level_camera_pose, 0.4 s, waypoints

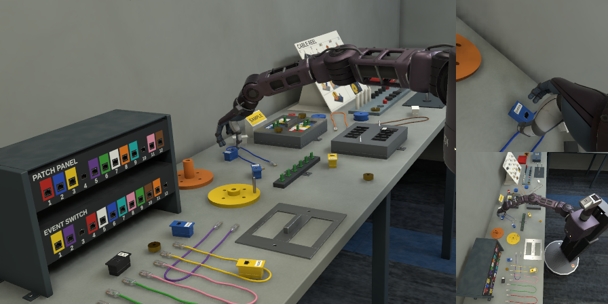R -30 480 1511, 1 100 0, -79 0 61, 46, tips 13 10 104, 20 69 105, 6 68 105, -8 34 56, -18 33 50. Base. Camera 529, -2 32 95, 100 8 0
R492620628501600500421500561046t500500500i500500500m500500500r500500500l500500500 B500500500

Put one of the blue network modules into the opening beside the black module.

R493622628501600500421500561024t500512500i500488500m500488500r500500501
